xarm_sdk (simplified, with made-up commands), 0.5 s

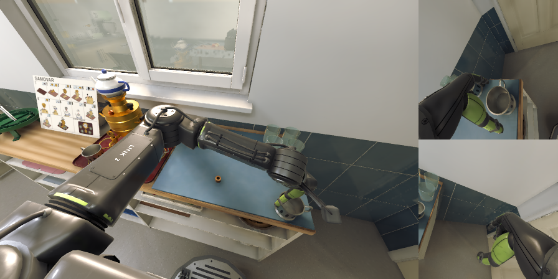R 341 -443 302, -1 -1 -100, 88 -48 0, 38, tips 15 10 124, 15 84 125, 6 43 74, -10 40 66, -22 39 60. L 369 -186 102, 0 1 -100, -60 80 0, 96, tips 15 10 123, 24 -104 125, 7 -104 125, -10 -40 66, -21 -39 59. Base. Head 14 43. Camera 101 16 544, 71 18 -68, 25 -97 0
right.set_servo_cartesian([340.8, -443.0, 301.9, -179.8, 0.6, 61.1])
right.set_gripper_position(336)
right.move_thumb(15.5, 10.4, 124.0)
right.move_index(15.2, 83.5, 125.2)
right.move_middle(6.3, 43.2, 74.4)
right.move_ring(-9.9, 40.4, 66.1)
right.move_little(-21.6, 39.3, 59.8)
left.set_servo_cartesian([368.7, -185.8, 102.0, 179.8, 0.4, -142.9])
left.set_gripper_position(850)
left.move_thumb(14.6, 10.5, 123.3)
left.move_index(23.6, -103.7, 124.8)
left.move_middle(6.5, -104.1, 125.1)
left.move_ring(-9.8, -40.1, 65.6)
left.move_little(-21.0, -39.2, 59.5)
base.move(0.0, 0.0, 0.0)
head.move(14.3, 42.9)

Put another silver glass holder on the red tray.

right.set_servo_cartesian([340.9, -441.7, 302.5, -179.8, 0.6, 61.1])
right.set_gripper_position(338)
right.move_thumb(15.4, 10.5, 124.0)
right.move_index(15.4, 83.2, 125.2)
right.move_middle(6.4, 43.2, 74.6)
right.move_ring(-9.9, 40.5, 65.6)
right.move_little(-21.4, 39.3, 59.9)
left.set_servo_cartesian([366.3, -195.7, 97.9, 180.1, 0.2, -142.8])
left.move_index(23.6, -104.0, 125.5)
left.move_ring(-9.8, -40.0, 65.7)
left.move_little(-20.9, -39.5, 59.2)
base.move(0.0, 0.1, 0.0)
head.move(14.2, 42.9)
